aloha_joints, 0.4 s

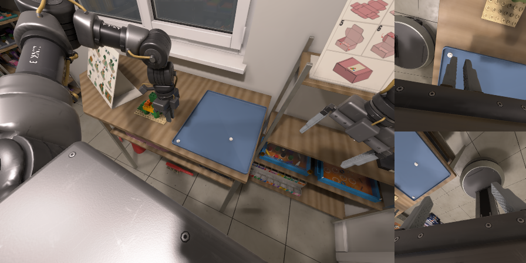R joints 134 22 -130 115 -40 31 -157, 468 -131 286, -5 21 -98, -32 -93 -18, 110. L joints 110 52 -122 118 -71 3 68, 450 369 130, 0 1 -100, 100 10 0, 13. Torso joints 716. Camera 114 38 624, 53 31 -79, 51 -86 0
[1.918, 0.913, -2.126, 2.052, -1.235, 0.057, 1.189, 0.12, 2.344, 0.378, -2.265, 2.004, -0.706, 0.546, -2.734, 1.00, 0.716]

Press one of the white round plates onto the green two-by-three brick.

[1.751, 0.828, -2.121, 2.092, -1.150, -0.095, 1.296, 0.12, 2.344, 0.379, -2.265, 2.005, -0.706, 0.546, -2.734, 1.00, 0.716]
